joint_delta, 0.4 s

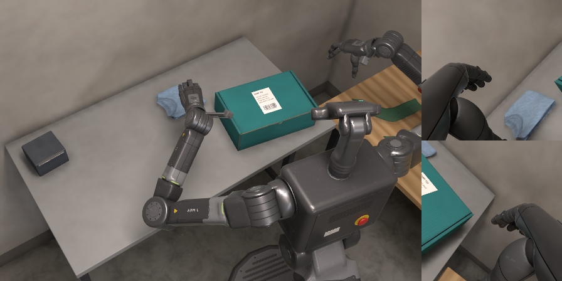R joints 74 76 -48 111 85 -70 12, 471 -342 274, 13 5 -99, 92 36 13, 96, tips 15 -12 123, 21 103 125, 4 106 125, -13 107 121, -28 103 103. L joints 44 47 -29 121 32 -66 35, 547 208 222, 49 -11 -86, -84 20 -50, 96, tips 15 12 123, 21 -105 124, 4 -106 126, -12 -107 122, -28 -104 102. Torso joints 285. Base. Camera -537 655 1560, 54 -26 -80, -39 -92 3

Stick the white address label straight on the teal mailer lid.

done
